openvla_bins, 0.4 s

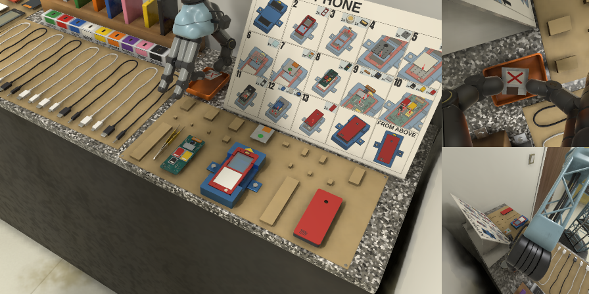R -27 -176 1055, 17 83 52, -77 45 -46, 30, tips 0 -29 158, 30 115 165, 0 25 160, -30 116 164. Base. Camera 673, 0 -69 -72

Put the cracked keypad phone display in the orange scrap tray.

125 136 136 128 128 128 45 128 128 128 128 128 128 128 128 128 128 128 128 128 128 128
